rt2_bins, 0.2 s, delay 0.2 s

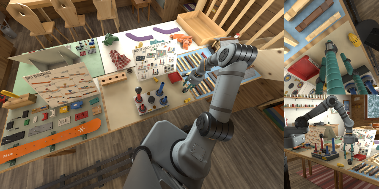R 575 133 62, 0 0 -100, -46 -89 0, 64. Base. Camera -10 205 828, 35 25 -90, 58 -81 0

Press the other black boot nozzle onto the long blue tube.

0 128 128 122 128 128 128 128 128 128 128
